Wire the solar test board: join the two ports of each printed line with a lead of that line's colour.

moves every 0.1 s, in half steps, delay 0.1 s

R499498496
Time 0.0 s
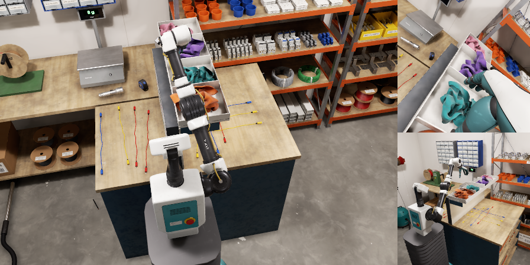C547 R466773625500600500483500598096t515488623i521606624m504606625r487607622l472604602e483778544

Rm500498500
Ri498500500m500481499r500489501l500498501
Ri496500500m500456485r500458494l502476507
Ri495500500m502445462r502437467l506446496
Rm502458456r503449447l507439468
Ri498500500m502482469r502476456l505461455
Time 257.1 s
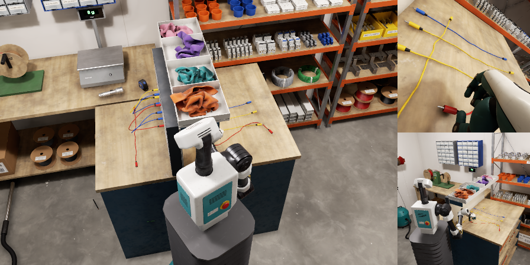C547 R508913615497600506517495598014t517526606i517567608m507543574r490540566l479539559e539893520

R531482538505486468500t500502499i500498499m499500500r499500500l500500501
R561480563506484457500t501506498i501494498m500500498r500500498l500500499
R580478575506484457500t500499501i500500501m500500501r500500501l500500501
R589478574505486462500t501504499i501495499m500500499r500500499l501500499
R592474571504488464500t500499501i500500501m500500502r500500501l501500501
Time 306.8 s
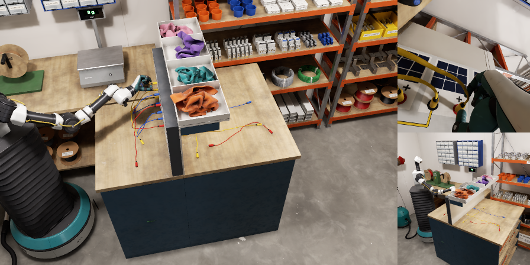C547 R420864689595521522483474595014t518527605i517568608m507544571r490542561l478540555e311865613

R464508494483488519500r500500502
R468516495479486525500m500500501r500500502l501500502
R473520495478486527500
R478524497479488525500r500499501
R482526498484490521500r500499501l500499501
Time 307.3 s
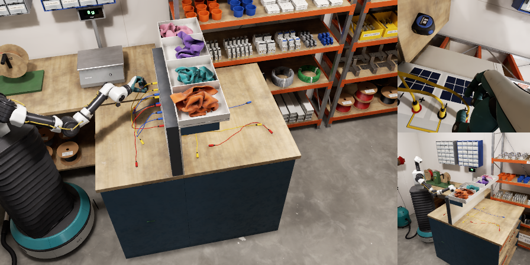C547 R411869688587541527477486596014t518527606i517568608m506544574r490542564l479540558e311867609

R487522498490492512500
R491514499494496506500r500499501
R493506498
hold
hold
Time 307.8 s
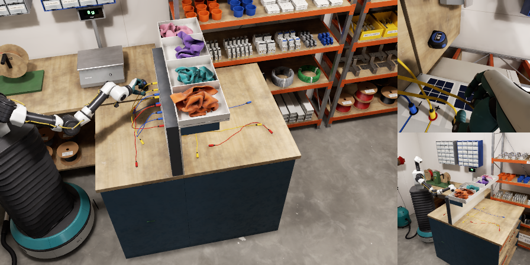C547 R408875688581552527473492596014t518527606i517568608m506544574r490540566l478539559e312866610

hold
R498496501
R498496501502500495500t500505500i500495500
R500496500505500490500
R500498500505500485500t500504500i501495500
R501498502505500483500i501495500
R501498502506500481500t500501500i501495500
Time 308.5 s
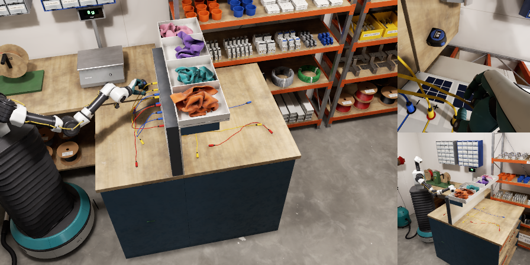C547 R409875688583548528473491596008t518531606i518564608m506544574r490540566l478539559e311867609

R503496501506500481500t500497500i500495500
R500496500505500485500t500496500i500495500
Ri501495500
Ri501495500
Ri501495500
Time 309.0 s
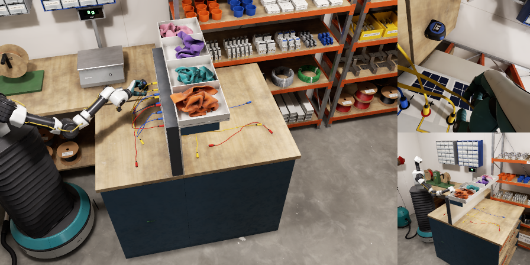C547 R410874689589534530472490595007t518528606i519556608m506544574r490540566l478539559e309869608

Ri500495499
Ri500495499
Ri501495499
Rt500504499i500497499r500500499
Rt500505500i500498499r499500500
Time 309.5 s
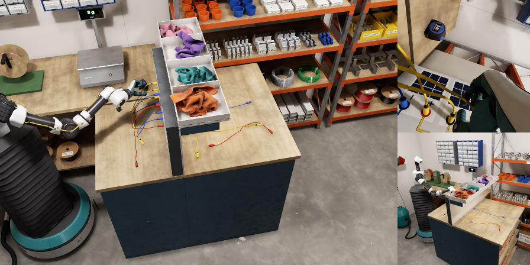C547 R410874689589534530472490595004t518528606i519550607m506544574r490540566l478539559e309869608

Rt500505500r500500501
Rt500505500r500500501
R493496498t500505500
R486496497t500505500
R471496496t500505500
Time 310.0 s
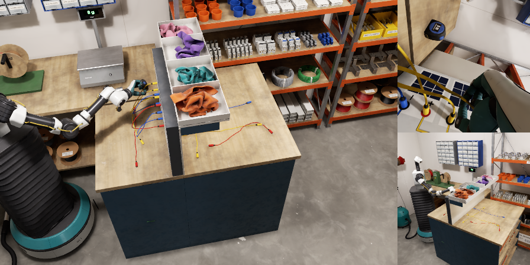C547 R410874689589534530472490595000t518535607i520548607m506544574r490540566l478539559e309869607

R455496493t500506500
R444498493499498503500t500506499
R440500492496498508500t500506499
R442502493494496513500t500507499
R445506495493494515500
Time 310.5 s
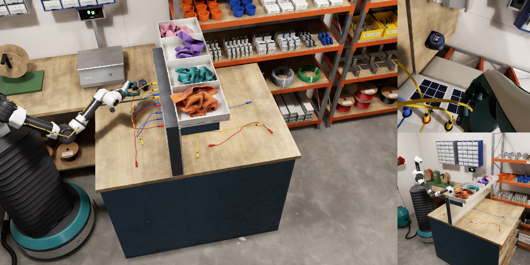C547 R399875687588537530471491595000t517539608i519550608m506544574r490540566l478539559e304876602

R445510495492492520500t501507498
R445512495491492522500t501506496i501496497r500500499
R447516494489492523500t502511492i502491493m500500497r500500497l501500498
R449518495489492523500t503516489i503486490
R450520497491492522500t503516489i503485489m500500497r500500497l501501497
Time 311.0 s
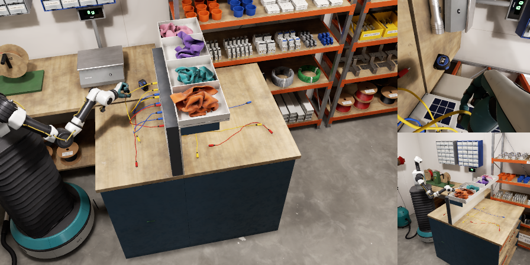C547 R385879685578554532467493594000t517541608i519551608m506544574r490540565l478539559e301879599

R450522497491492522500m500500497r500500497
R450524497492492520500m500500497r500500497l501500498
R452526496495494515500m500500497r500500497l500500498
R451528494495496510500m500500497r500500497l500500498
R449530495496498508500m500500497l500500498
